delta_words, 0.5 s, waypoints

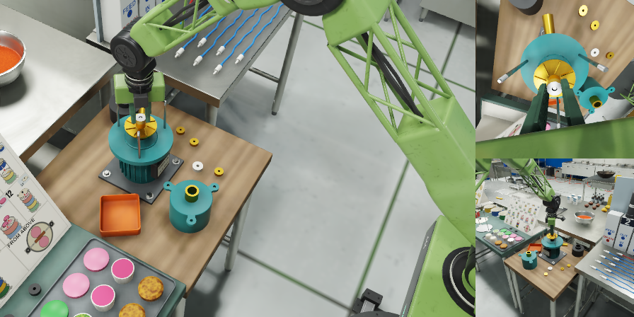R -118 984 869, 0 100 0, 98 0 20, 23. Base. Camera 1190, 10 78 62, 99 -12 0

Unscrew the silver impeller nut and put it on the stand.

R away 1 ccw 29 close 23 B500500500
